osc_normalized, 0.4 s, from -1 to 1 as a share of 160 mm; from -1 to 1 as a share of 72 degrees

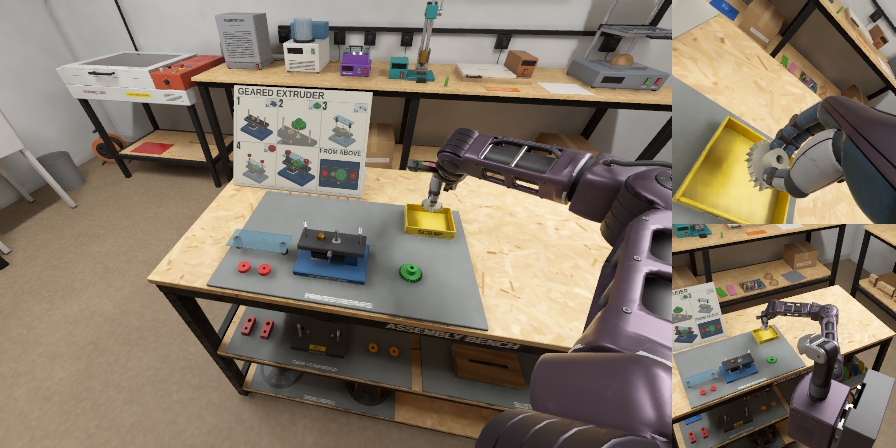R 523 -475 94, 0 0 -100, 74 -67 0, 15, tips 13 24 104, 20 51 105, 6 52 105, -8 35 47, -18 35 43. Base. Head -24 42. Camera 128 -37 493, 68 -30 -67, -40 -92 0

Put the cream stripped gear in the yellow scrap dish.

[0.000, -0.004, -0.075, 0.000, 0.000, 0.000, 0.99, 0.000, 0.000, 0.000, 0.000, 0.000, 0.000, 0.000, 0.000, 0.000, 0.000, 0.000, 0.000, 0.000, 0.000, 0.000, 0.000, 0.000, 0.000, 0.000, 0.000]
